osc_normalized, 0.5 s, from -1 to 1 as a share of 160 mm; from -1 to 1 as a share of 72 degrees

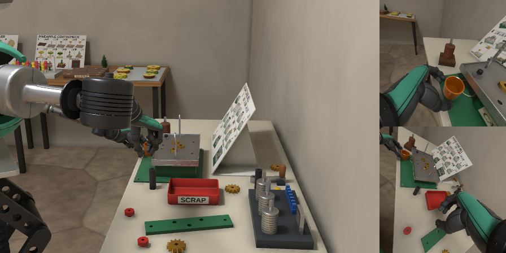R 424 -120 214, 0 1 -100, 96 29 0, 22, tips 15 28 125, 23 65 125, 6 65 125, -10 40 66, -21 39 59. L 614 315 35, 59 -40 -70, -56 -83 0, 60, tips 15 -9 125, 24 -84 125, 7 -84 125, -10 -40 66, -22 -40 59. Base. Camera -63 -1184 692, 49 81 -33, 86 -52 0

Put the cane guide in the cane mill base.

[0.000, 0.000, 0.000, 0.000, 0.000, 0.000, 0.54, 0.000, 0.000, 0.000, 0.000, 0.000, 0.000, 0.000, 0.000, 0.000, 0.000, 0.000, 0.000, 0.000, 0.000, 0.000, -0.019, 0.019, 0.000, 0.001, 0.000, 0.005, -0.14, 0.001, -0.024, 0.000, 0.000, 0.039, 0.000, 0.000, 0.039, 0.000, 0.000, 0.000, 0.000, 0.006, 0.000, 0.003, 0.000, 0.000, 0.000]
